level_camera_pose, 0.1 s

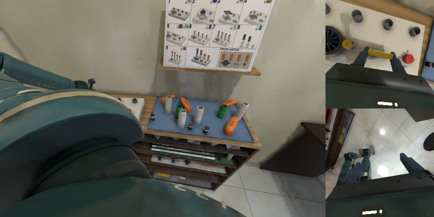R 427 272 -194, 0 100 0, 65 0 -76, 110. L -322 419 505, 4 83 55, 100 0 -6, 59. Base. Head 49 41. Camera 529, 0 66 75, 100 0 0
R607568202500600500565500424110 L420605376504583555600500494059 B500500500 E500500

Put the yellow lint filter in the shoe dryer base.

L420606376503588548600500493049 E499500
